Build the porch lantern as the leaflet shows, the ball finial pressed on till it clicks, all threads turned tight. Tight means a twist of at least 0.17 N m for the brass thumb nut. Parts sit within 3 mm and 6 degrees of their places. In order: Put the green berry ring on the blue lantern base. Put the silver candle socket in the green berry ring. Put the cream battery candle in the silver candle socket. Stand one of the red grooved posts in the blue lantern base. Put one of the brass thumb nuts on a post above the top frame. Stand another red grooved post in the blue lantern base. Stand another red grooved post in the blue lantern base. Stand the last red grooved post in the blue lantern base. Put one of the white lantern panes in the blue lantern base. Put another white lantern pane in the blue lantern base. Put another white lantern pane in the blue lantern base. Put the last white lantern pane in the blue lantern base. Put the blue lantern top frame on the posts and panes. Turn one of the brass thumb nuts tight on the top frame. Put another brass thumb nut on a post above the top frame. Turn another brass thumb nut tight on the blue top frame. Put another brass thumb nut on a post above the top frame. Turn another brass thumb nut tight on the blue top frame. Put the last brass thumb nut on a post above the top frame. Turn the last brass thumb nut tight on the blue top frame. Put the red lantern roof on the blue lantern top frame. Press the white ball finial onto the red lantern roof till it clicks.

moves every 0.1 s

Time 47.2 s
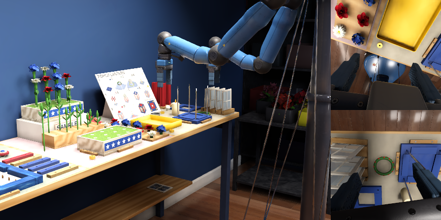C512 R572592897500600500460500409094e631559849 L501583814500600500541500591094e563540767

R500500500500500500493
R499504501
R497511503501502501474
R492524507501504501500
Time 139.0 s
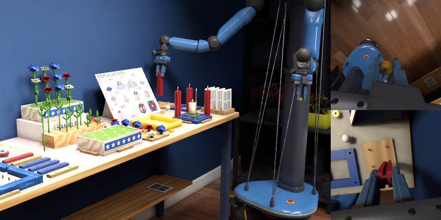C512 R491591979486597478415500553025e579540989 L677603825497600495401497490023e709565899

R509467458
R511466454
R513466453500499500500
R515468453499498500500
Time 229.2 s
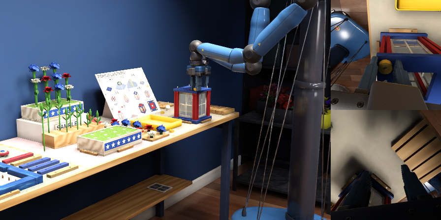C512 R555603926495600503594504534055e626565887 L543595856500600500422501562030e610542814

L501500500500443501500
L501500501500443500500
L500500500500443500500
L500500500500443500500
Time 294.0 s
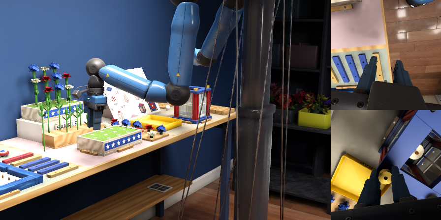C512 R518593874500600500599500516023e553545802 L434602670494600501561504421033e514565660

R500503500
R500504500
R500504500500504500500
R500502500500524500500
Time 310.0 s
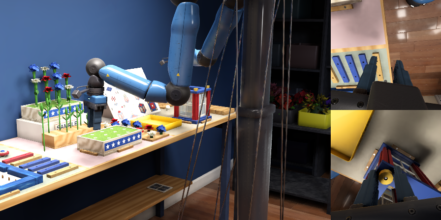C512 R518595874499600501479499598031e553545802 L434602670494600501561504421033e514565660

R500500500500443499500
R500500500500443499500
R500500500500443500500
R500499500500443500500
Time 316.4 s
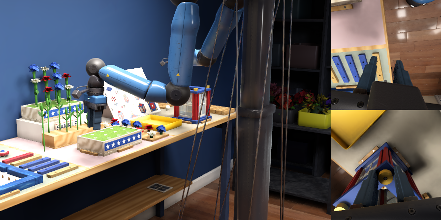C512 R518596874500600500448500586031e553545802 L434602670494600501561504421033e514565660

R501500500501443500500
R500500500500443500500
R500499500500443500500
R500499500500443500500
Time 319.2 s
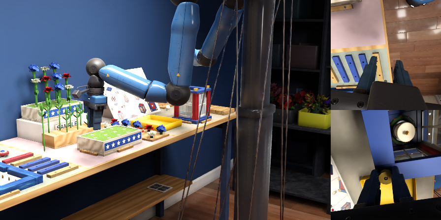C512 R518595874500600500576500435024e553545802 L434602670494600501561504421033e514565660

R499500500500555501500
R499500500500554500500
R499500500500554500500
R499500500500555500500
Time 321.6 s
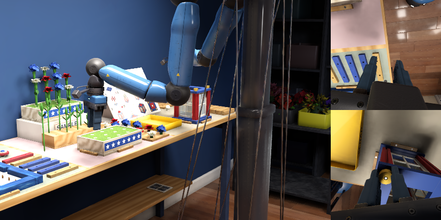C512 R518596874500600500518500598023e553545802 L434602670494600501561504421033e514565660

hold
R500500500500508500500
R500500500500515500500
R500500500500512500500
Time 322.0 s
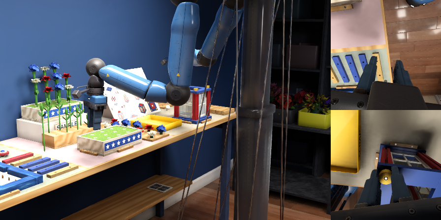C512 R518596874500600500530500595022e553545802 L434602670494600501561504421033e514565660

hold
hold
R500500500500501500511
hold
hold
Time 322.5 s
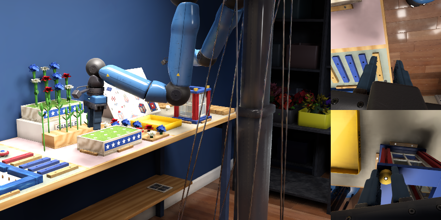C512 R518596874500600500532500595022e553545802 L434602670494600501561504421033e514565660

hold
hold
hold
R501498500
R501490500
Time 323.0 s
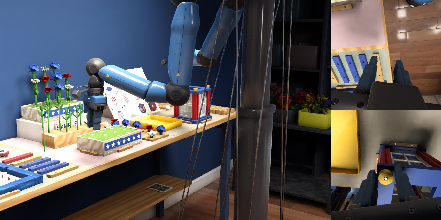C512 R518595874500600500532500595033e553545802 L434602670494600501561504421033e514565660

R500481500500500500503
R500473500
R500470500500500500504
R500475500
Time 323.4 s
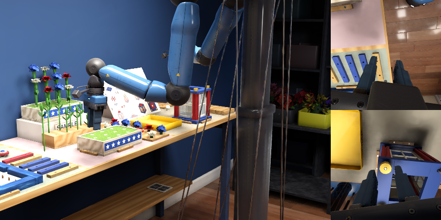C512 R518585874500600501532499595037e552544803 L434602670494600501561504421033e514565660

R500483500
R500491500
hold
hold
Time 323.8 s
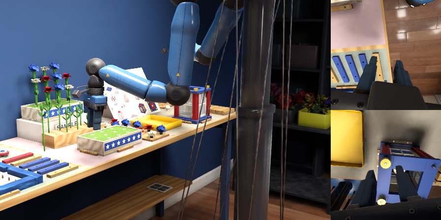C512 R518580874500600500533500595037e552543804 L434602670494600501561504421033e514565660

hold
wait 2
B501500500
B504503500
B510508499
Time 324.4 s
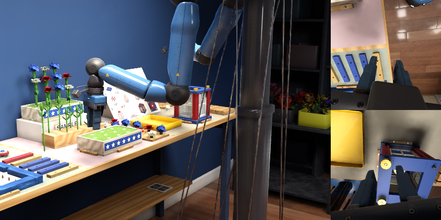C512 R517580874500600500533500595037e551543804 L434602670494600501561504421033e513565660

B516513499
B520517499
B524521499
B528524499
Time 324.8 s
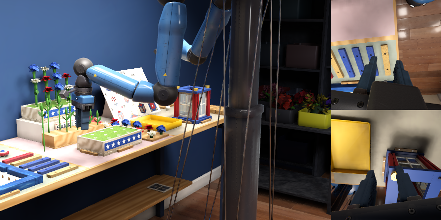C512 R507580873500600500533500594037e541543803 L423602669494600501561504421033e503565659

B531526499
B532527499
B533527498
B534528498
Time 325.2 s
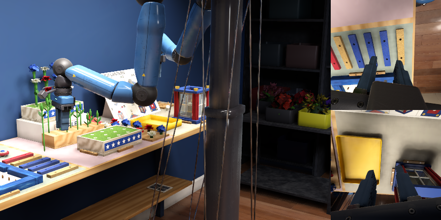C512 R487580870500600500533500594037e523543801 L402602667494600501560504420033e484565657

B534528499
B533528499
B531526499
B528524499
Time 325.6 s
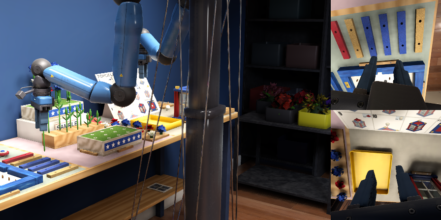C512 R471580869500600500534500594037e504543799 L385603666494600501560504420033e465565655

B524521499
B521517499
B517513499
B512510499
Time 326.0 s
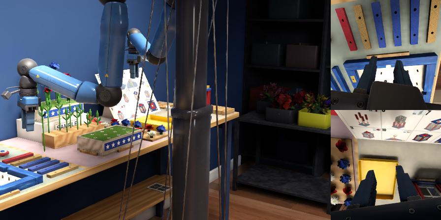C512 R458580867500600501534499594037e492543798 L371603665494600501560504420033e452565654

B506506499
hold
hold
hold
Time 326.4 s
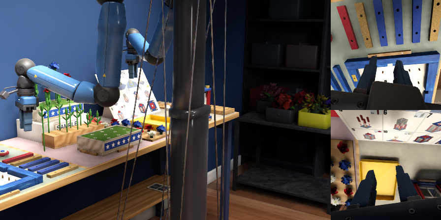C512 R457580867500600500534499594037e490543797 L370603665494600501560504420033e450565654

hold
hold
hold
hold
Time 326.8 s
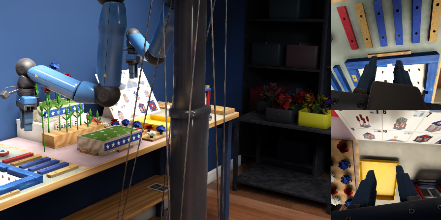C512 R457580867500600500534500594037e490543797 L370602665494600501560504420033e450565654

hold
hold
hold
R501501500 L501501500
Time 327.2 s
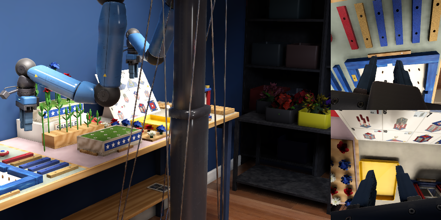C512 R457580867500600500534500594037e490543797 L370602665494600501560504420033e450565654

R500506500e500506500 L500506500e500506500
R499513500e500514500 L499513500e500514500
R499520500e500520500 L499520500e500520500
R500524500e500522499 L500525500e501521500
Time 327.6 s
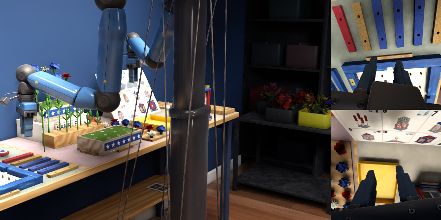C512 R457586867500600500534500594037e490548797 L370608665494600501560504420033e450571654

R500525500e501522499 L501525500e502521500
R501522500e500521500 L500521500e500520500
R501520500e500520500 L500519500e500520500
R500519499e500520500 L500519500e500520500
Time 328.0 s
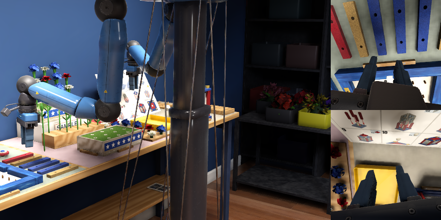C512 R457598867500600500534500594037e490557797 L370620665494600501560504420033e450580654

R500519499e500520500 L500520500e500520500
R500519500e500520500 L500520500e500520500
R500517500e500519501 L500517500e499520500
R500511500e499517502 L500510500e498518500
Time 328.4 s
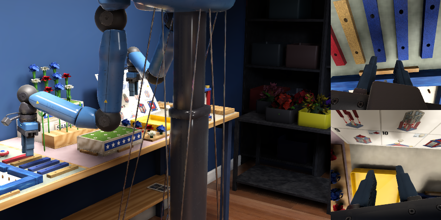C512 R457606867500600500534500594037e490566797 L370628665494600501560504420033e450589654

L500503499
hold
hold
L501501500
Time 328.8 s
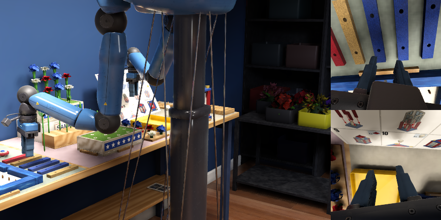C512 R457606867500600500534500594037e490568797 L370628665494600501560504420033e450591654

hold
R499500500500499500500
R498501498500494500500
R495501496500488500500
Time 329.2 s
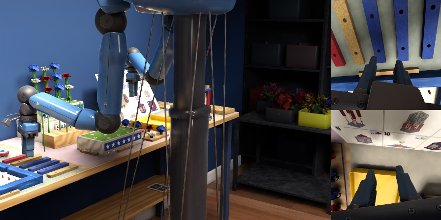C512 R457606867500600500528500596037e490568797 L370628665494600501560504420033e450591654

R492501493499482501500
R490502492499475501500
R487503490499468501500
R484503487499462501500
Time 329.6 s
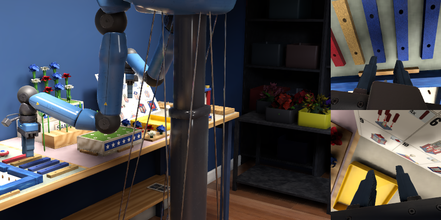C512 R451607863499600499486501599037e488569795 L370628665494600501560504420033e450591654

R482503485499457502500
R481504484499453502500
R480504484500451503500
R480504484500451503500
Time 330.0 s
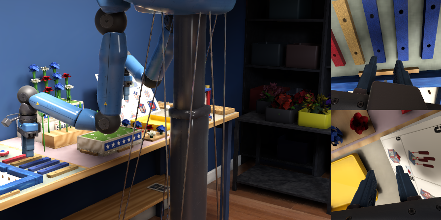C512 R444609856497600497430500572037e485570792 L370628665494600501560504420033e450591654

R480504484500451503500
R480504484500451504500
R480504484500451504500
R480504484500451504500
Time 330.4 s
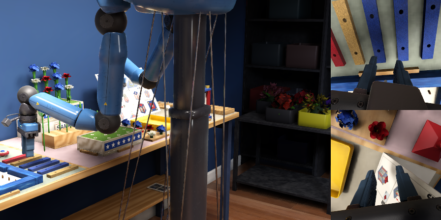C512 R434611848495600494400495496037e482571789 L370628665494600501560504420033e450591654

R480504484500451505500
R480504484501452505500
R480504484501452505500
R480504483501451506500
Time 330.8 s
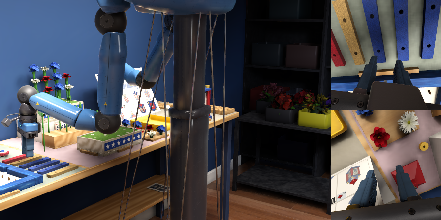C512 R425613841494599490430489429037e479571787 L370628665494600501560504420033e450591654

R481505484502451506500
R481508485502451507500
R481510485502451507500
R482511486503452507500
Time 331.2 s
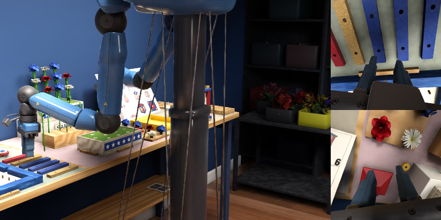C512 R416617834492599488499488401037e476571784 L370628665494600501560504420033e450591654

R482511486503453507500
R483510486502455507500
R485509488502459507500
R487508490502465506500
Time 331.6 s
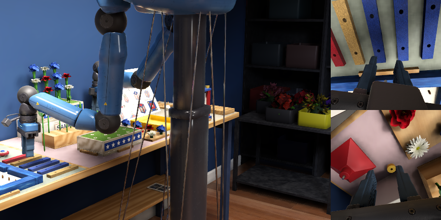C512 R409621829490598485560494420037e473570783 L370628665494600501560504420033e450591654

R490507491502472505500
R492505493502478504500
R495503495501485503500
R497502498501491502500
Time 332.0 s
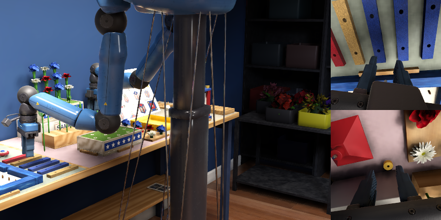C512 R406623826490598484580499441037e472570782 L370628665494600501560504420033e450591654

R499501499
hold
hold
R497511494
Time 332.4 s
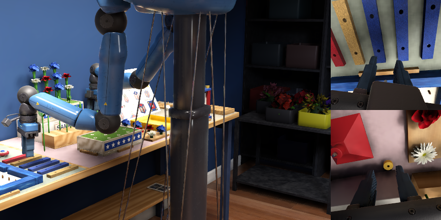C512 R406624825489598485582500443037e472570781 L370628665494600501560504420033e450591654

R494522488
R494523486
R494518489
R497511493
